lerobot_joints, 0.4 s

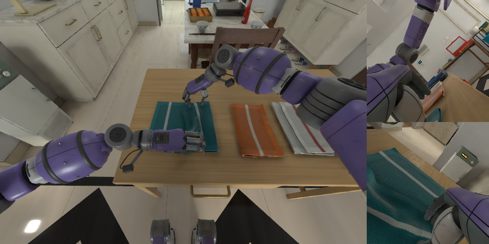R joints 104 27 -80 66 103 -65 -58, 587 -55 792, 0 -5 -100, 1 100 -5, 39, tips 15 20 124, 21 74 125, 4 74 125, -13 74 121. L joints 61 51 -62 120 120 -29 -83, 351 -31 815, 10 -67 -74, 10 74 -66, 56, tips 15 -12 125, 21 -82 125, 4 -83 125, -13 -83 122. Torso joints 344. Base. Head 0 54. Camera 182 0 1213, 58 0 -81, 0 -100 0
{"right_j1.pos": 104.3, "right_j2.pos": 26.7, "right_j3.pos": -79.7, "right_j4.pos": 66.3, "right_j5.pos": 103.1, "right_j6.pos": -65.2, "right_j7.pos": -58.3, "right_grip.pos": 40, "right_thumb_x.pos": 15.0, "right_thumb_y.pos": 20.2, "right_thumb_z.pos": 124.0, "right_index_x.pos": 21.1, "right_index_y.pos": 74.0, "right_index_z.pos": 125.0, "right_middle_x.pos": 4.1, "right_middle_y.pos": 74.0, "right_middle_z.pos": 125.2, "right_ring_x.pos": -12.5, "right_ring_y.pos": 74.2, "right_ring_z.pos": 121.3, "left_j1.pos": 61.2, "left_j2.pos": 50.5, "left_j3.pos": -62.0, "left_j4.pos": 120.0, "left_j5.pos": 119.7, "left_j6.pos": -29.1, "left_j7.pos": -83.0, "left_grip.pos": 58, "left_thumb_x.pos": 14.9, "left_thumb_y.pos": -11.7, "left_thumb_z.pos": 124.5, "left_index_x.pos": 21.2, "left_index_y.pos": -82.4, "left_index_z.pos": 125.3, "left_middle_x.pos": 4.1, "left_middle_y.pos": -82.7, "left_middle_z.pos": 125.4, "left_ring_x.pos": -12.9, "left_ring_y.pos": -83.1, "left_ring_z.pos": 121.9, "t1.pos": 343.9, "forward.pos": 0.0, "left.pos": 0.0, "turn_left.pos": 0.0, "pan.pos": 0.0, "tilt.pos": 54.5}

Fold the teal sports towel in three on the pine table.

{"right_j1.pos": 106.9, "right_j2.pos": 25.2, "right_j3.pos": -83.1, "right_j4.pos": 70.1, "right_j5.pos": 98.7, "right_j6.pos": -66.0, "right_j7.pos": -50.6, "right_grip.pos": 45, "right_thumb_x.pos": 15.0, "right_thumb_y.pos": 17.9, "right_thumb_z.pos": 124.0, "right_index_x.pos": 21.1, "right_index_y.pos": 76.4, "right_index_z.pos": 125.0, "right_middle_x.pos": 4.1, "right_middle_y.pos": 76.4, "right_middle_z.pos": 125.2, "right_ring_x.pos": -12.6, "right_ring_y.pos": 76.9, "right_ring_z.pos": 121.3, "left_j1.pos": 62.3, "left_j2.pos": 48.6, "left_j3.pos": -59.9, "left_j4.pos": 116.2, "left_j5.pos": 121.1, "left_j6.pos": -32.3, "left_j7.pos": -83.4, "left_grip.pos": 66, "left_thumb_x.pos": 14.8, "left_thumb_y.pos": -7.2, "left_thumb_z.pos": 124.5, "left_index_x.pos": 21.2, "left_index_y.pos": -86.8, "left_index_z.pos": 125.3, "left_middle_x.pos": 4.0, "left_middle_y.pos": -86.8, "left_middle_z.pos": 125.4, "left_ring_x.pos": -12.9, "left_ring_y.pos": -86.1, "left_ring_z.pos": 121.8, "t1.pos": 344.2, "forward.pos": 0.0, "left.pos": 0.0, "turn_left.pos": 0.0, "pan.pos": 0.0, "tilt.pos": 54.5}
